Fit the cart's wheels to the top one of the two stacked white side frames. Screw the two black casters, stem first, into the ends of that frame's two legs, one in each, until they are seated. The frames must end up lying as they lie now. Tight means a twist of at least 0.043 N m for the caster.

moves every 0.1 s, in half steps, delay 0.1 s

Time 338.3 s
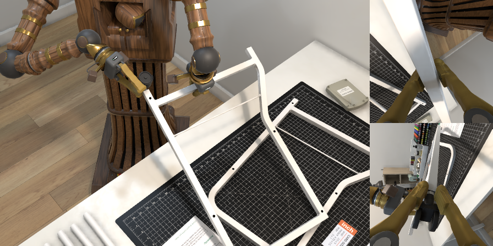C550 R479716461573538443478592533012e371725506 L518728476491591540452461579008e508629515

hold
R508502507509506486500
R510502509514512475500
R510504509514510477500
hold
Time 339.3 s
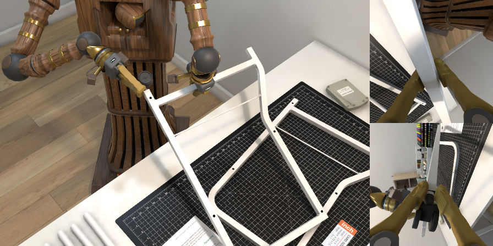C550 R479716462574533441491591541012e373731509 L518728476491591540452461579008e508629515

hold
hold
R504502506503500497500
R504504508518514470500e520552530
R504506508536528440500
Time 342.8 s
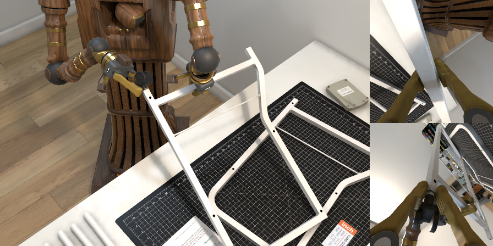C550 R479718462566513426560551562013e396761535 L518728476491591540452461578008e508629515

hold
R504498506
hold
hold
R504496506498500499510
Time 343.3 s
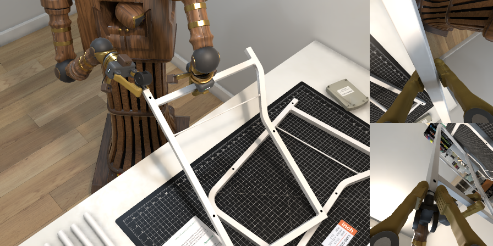C550 R479718463564511424567542562012e402763541 L518727476491591540452461578008e508628515

R504496506498500499508
hold
hold
R501498504496496505500
R501498504483486526500
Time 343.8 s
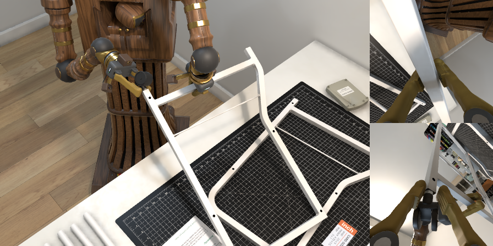C550 R480718463564510423567542561021e402764541 L517728476491591540452461578008e508629515

R499498502472476548500
R497498501474478542500
R497498501486488523500
R501498504
hold
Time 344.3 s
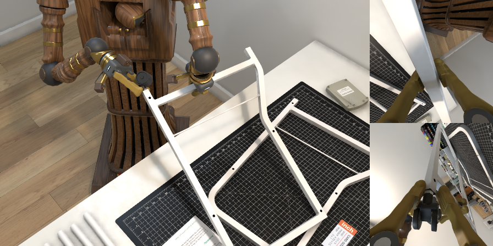C550 R479717462570515430548563561021e391757531 L517728476491591540452461578008e508628515

hold
R499496504
R499496502499500502490
hold
R499496504
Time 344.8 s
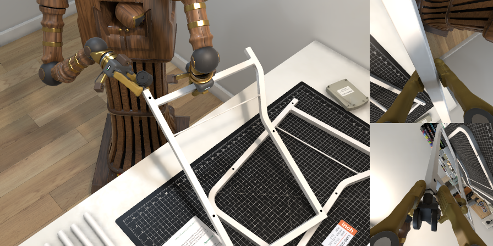C550 R479717462570515430547564561020e391757530 L517727476491591540452461578008e508628515

R500498506500500500494
hold
hold
R503496505501500498500
R503496505505504491490
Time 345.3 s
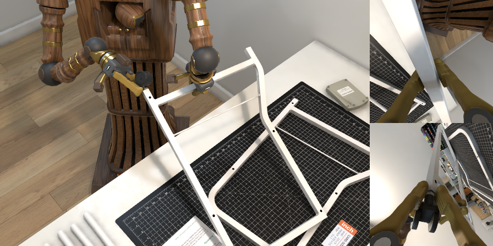C550 R479717462569516429547564560013e391757530 L517727476491591540452461578008e508628515

R504496506510508482500
R504498508514512475500
R504496508515512473500
R504496506511510480500
R504496506
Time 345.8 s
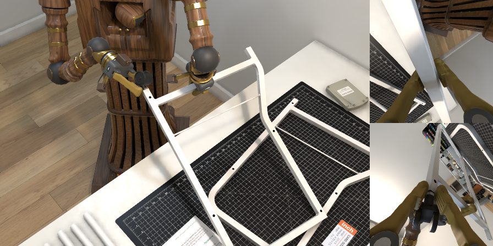C550 R479717462566513426560551562012e397761535 L517727476491591540452461578008e508628515

hold
hold
hold
R504496506498498499518
hold
hold
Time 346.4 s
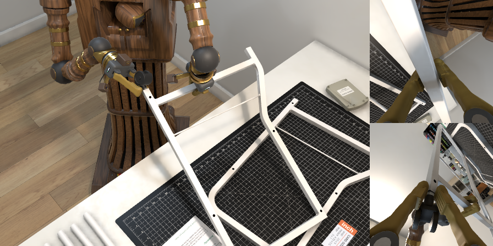C550 R479717462565512425562549561012e399762538 L517727476491591540452461578008e508628515

hold
hold
hold
hold
hold
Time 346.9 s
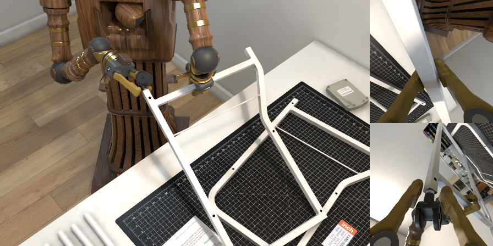C550 R480717462566511425562549562030e399762537 L517728476491591540452461578008e508628515

hold
hold
R495498509499500502503
R488498517499500502510
R478498529
R473498539500500500506
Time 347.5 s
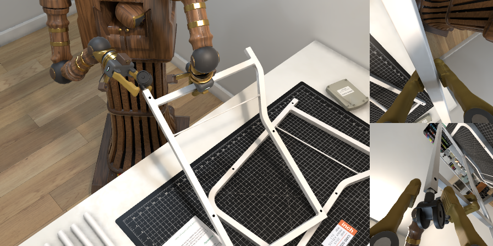C550 R479717463565512425562549562040e398762538 L517728476491591540452461578008e508628515

R467498542
R470498541500500500504
R474498534
R483498528
R490498518
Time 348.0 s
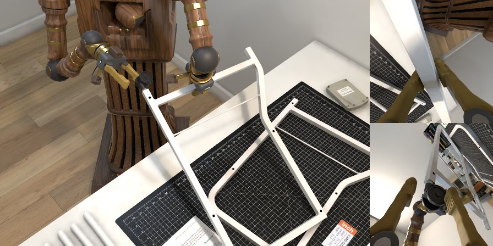C550 R472717471565512425562549562050e393764543 L517728476491591540452461578008e508628515

hold
hold
hold
R492500506
R479502506
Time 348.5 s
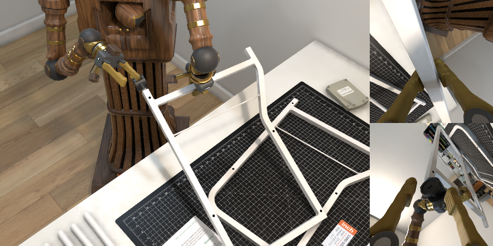C550 R470717473565512425562549562050e392764544 L517728476491591540452461578008e508628515

R459506510
R442508511 L501496504
R434508510496498505500 L505498510500502500500
R431506505490498511500 L511502518500504500500
R434502496476494528500 L522506530500508500500
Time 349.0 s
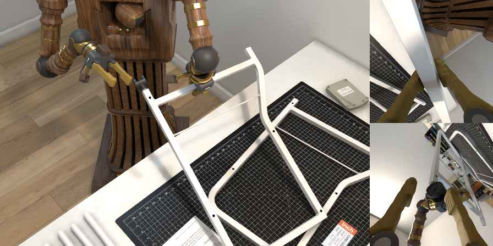C550 R461718474566512425561550562050e381764548 L518728476491591540452461579008e508628515

R437496486464490541500 L533508542500512500500
R438492478455488555500 L545508550502516501500
R438490471451488560500e371396456 L554504555502518501500
R440488472449486561500e371374458 L562500556502520501500
R440488472449486561500e378358467 L567496553501520498500
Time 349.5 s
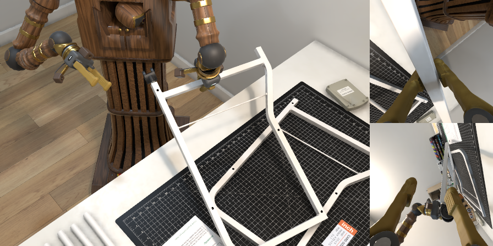C550 R447718470567513427536580547050e355751545 L525730484495591541460461583008e511626518

R439488474449486559500e398360477 L570496550501520498500
R441490475451486560500e418368486 L573496547501520498500
R443492469451486560500e440382489 L576496544501522498500
R447492464449486559497e459398489 L578494540501522498500
R456500448449486561500 L575496535501520498500
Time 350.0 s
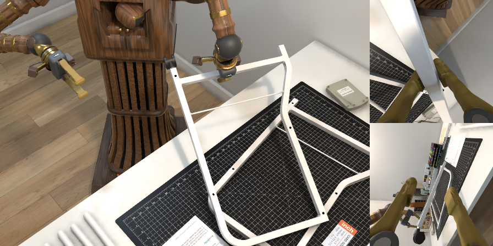C550 R434715463568516428489599512050e332721542 L541731495501591541474460588007e518623522

R469506433449486561496 L572500532499520497500
R482512419448486563500 L572508530496520499500
R488514412448486563496 L573516528494520498500
R492516409448486563500 L571526527492520498500
R492516407449488561497 L569536529490520497500
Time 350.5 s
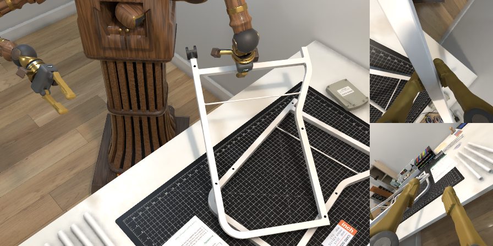C550 R427717447567520428446579471039e330707536 L557733502508592539488462592007e527622524

R494516408449488559500 L565546527488518498500
R497514413452488558497 L562552524488518498500
R496514415452488558500 L558554521488516498500
R495514417454488557500 L555554520486516498500
R496512434462490547500 L553558519485516499500
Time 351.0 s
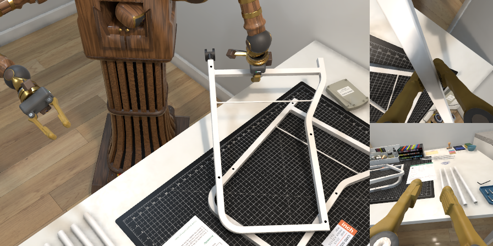C550 R425720425565522427424531442033e337697523 L571744507513595529500470595007e537625522

R498508453472494535500 L551562517484516499500
R500506479 L548568513483514501500
R502502494493498508500 L545570510483514501500
L541574509483512501500
R501500504500500500500 L535574507481510500500
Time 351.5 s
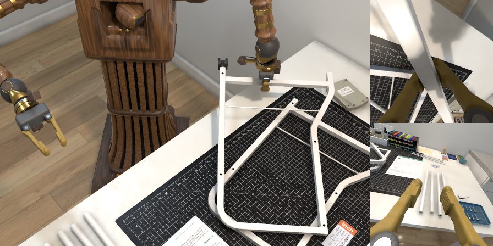C550 R424722414563523426424500435033e343694517 L582759510515598516510482598007e551634518

L528568505483508501500
L520560502485506501500
L514548502487506500500
L508538502489504501500
L503524503
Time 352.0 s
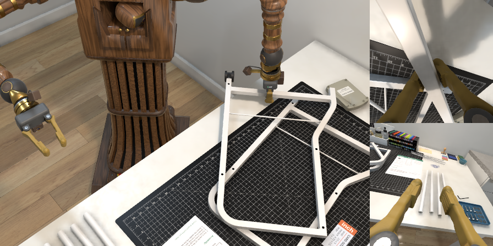C550 R424722414563523426424500435033e343694517 L588775510514599504515494599007e565646517

L501512503496502499500
L501504503498502499500
hold
hold
hold
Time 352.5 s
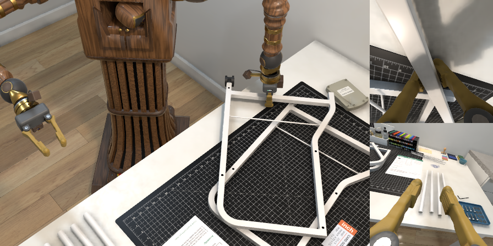C550 R424722414563523426424500435033e343694517 L588779510514599500516498599007e568650516

hold
hold
L501494504501504498500
hold
L501496504
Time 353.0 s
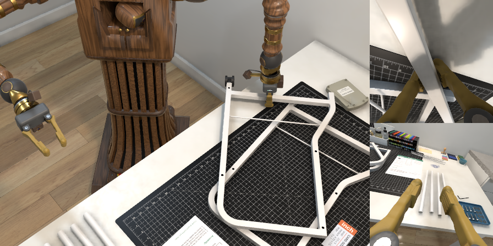C550 R424722414563523426424500435033e343694517 L588779510514599500516498599007e568650516

hold
hold
hold
L501498504500502500513
hold
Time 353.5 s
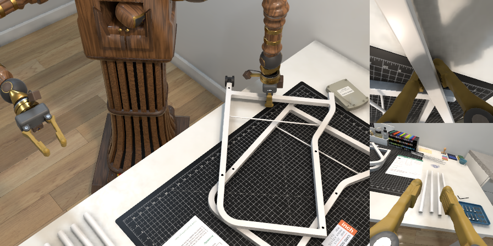C550 R424722414563523426424500435033e343694517 L588779510514599500516497599007e567650516

hold
L501496503
L501498503500500500514
hold
hold
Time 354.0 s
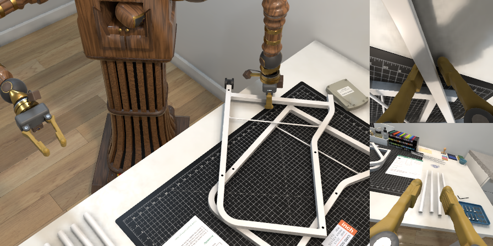C550 R424722414563523426424500435033e343694517 L588779510514599500517497599030e567650516

L501498503
L501496503
L499490502
L499478504498500499503
L495458503
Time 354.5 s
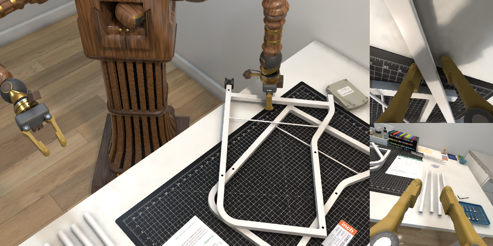C550 R424722414563523426424500435033e343694517 L588779510514599500516497599034e567650516

L492438504500500500504
L491422503
L491410503
L489396503
L487382502e446420562
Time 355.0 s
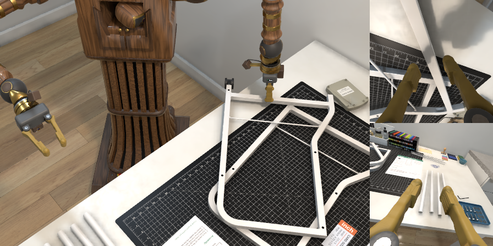C550 R424722414563523426424500435033e343694517 L586763510514599500516498599040e560633526

L484370503
L484362503
L484354503
L484350503502500501503e401442554
L484350503e370456517
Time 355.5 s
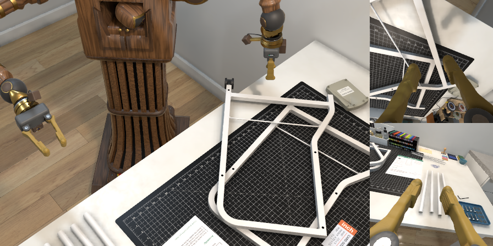C550 R424722414563523426424500435033e343694517 L583737510514599500516498599040e549618545

L481354500e353470486
L480356496e359486480
L480354496e376496481
L482354498e397504481
L482354496e416508481
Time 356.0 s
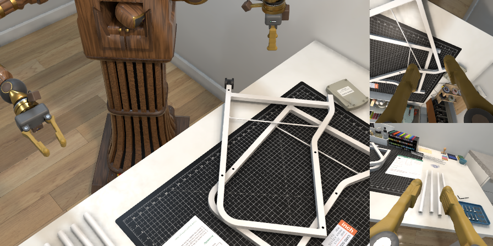C550 R424722414563523426424500435033e343694517 L579706510514599501516496599043e519610552

L484354497e435512481
L484360499e452512480
L487386502e471510478
L491420503e489506475
L497456503497500501500
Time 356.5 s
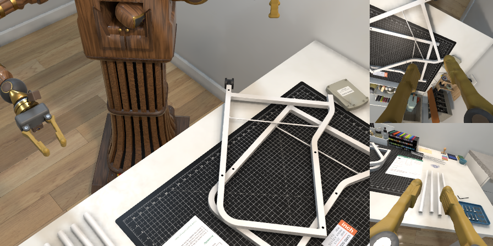C550 R424722414563523426424500435033e343694517 L575676510514599501516497599043e504611553

R503500505
L501492503
hold
hold
hold
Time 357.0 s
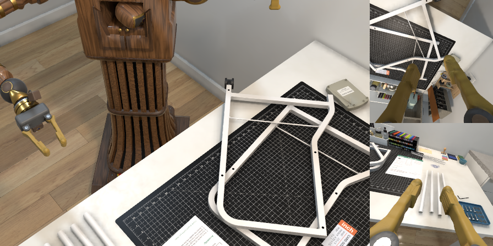C550 R424722414563523426424500435033e343694517 L574671509514599501516497599043e503611554

hold
L500494506
hold
hold
R501502504 L501496504
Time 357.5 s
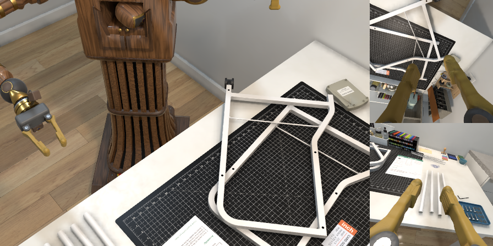C550 R424722414563523426424500435033e343694517 L574671510514599501516497599043e503611554

R501510504e521508481 L501504504e505514472
R501522504e521520481 L501516504e505528472
R501536504e521534481 L501532504e505542472
R501546504e521548481 L501544504e507550473
R501556504e521558481 L501554504e507554473
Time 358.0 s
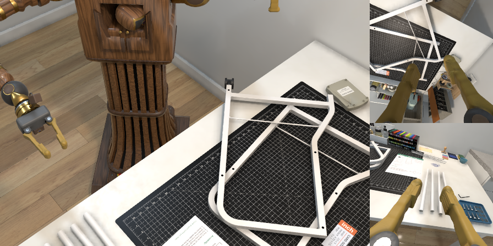C550 R424725414563523426424500435033e343697517 L574674510514599500516498599043e503615554

R501560504e521562481 L501558504e507556471
R501558504e521560481 L501556504e505556470
R501554503e521556481 L501552504e505554470
R501548504e519550481 L501546504e505554472
R501548504e519550481 L501546503e505554470
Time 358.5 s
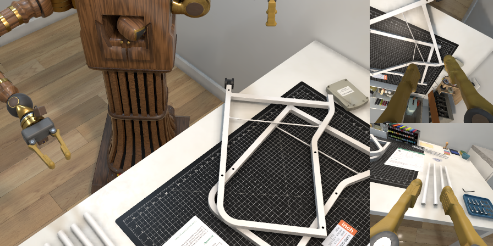C550 R424738414563523426424500435033e343710516 L574687510514599500516498599043e503626554

R501546504e518548483 L501546503e507554471
R501548504e519550481 L501548503e507554471
R501550504e519550481 L501550503e505554470
R503548505e518548483 L501548503e505554472
R501548504e518548483 L501548504e505554472
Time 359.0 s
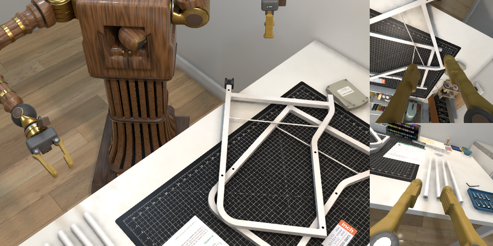C550 R424749414563523426424500435033e343721516 L574698510514599500516498599043e503637554

R501546503e518550483 L501546504e505554472
R501548503e518550483 L501546504e505554472
R501548503e518550483 L499548502e505554472
R501548504e518550483 L499548502e505554472
R501548504e518550485 L499548502e505554472
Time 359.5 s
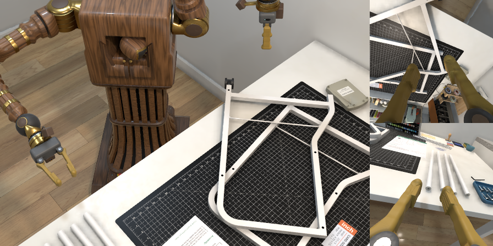C550 R424760414563523426424500435033e343732516 L574708510514599500516498599043e503648554

R501548504e518550485 L501548503e505554472
R501544504e516546484 L501544503e505554472
R503536505e516538484 L501536503e506554475
R503524505 L501522504e506540475
L501510504
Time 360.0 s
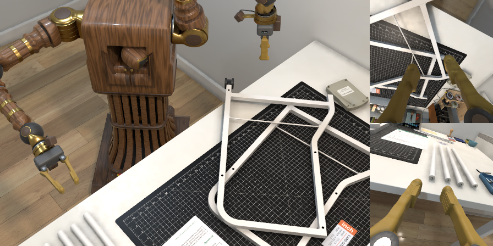C550 R424770414563523426424500435033e343742516 L574719510514599500516498599043e503659553

hold
hold
hold
hold
hold
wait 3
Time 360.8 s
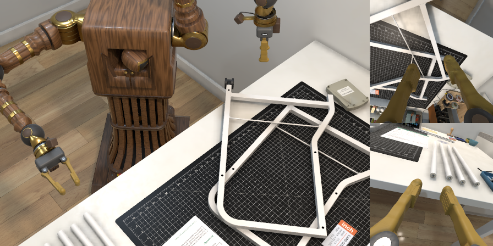C550 R424772415563523426424500435033e343744516 L574720510514599500516498599043e503661553

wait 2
R506502494
R514504482
R525510468
R533512458
R539516450
